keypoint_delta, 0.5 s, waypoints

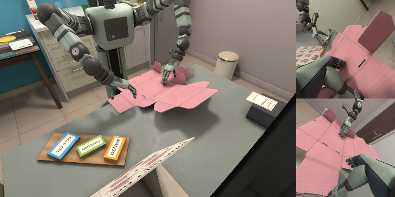R -128 492 599, 0 100 1, 97 0 24, 81, tips 12 -11 103, 18 90 104, 4 89 105, -11 90 102. L 107 548 812, 5 100 -8, 74 2 67, 81, tips 13 12 102, 17 -89 104, 1 -95 104, -10 -90 102. Base. Camera 1379, -2 65 76, 100 3 0

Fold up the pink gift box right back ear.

R501502498542499510456499489t545591464i505528480m500538482r497528484 L500516498498498504506503509t501493502i501500500m500501501r500499500 B500500500
